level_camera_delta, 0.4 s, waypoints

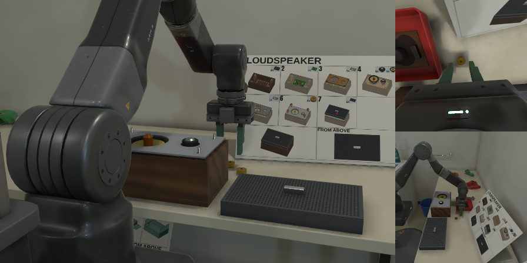R 78 332 1063, 0 100 1, 94 0 -33, 38. Base. Camera 381, 0 26 97, 100 1 0

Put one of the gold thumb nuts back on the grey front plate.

R499535499499500500500 B500500500
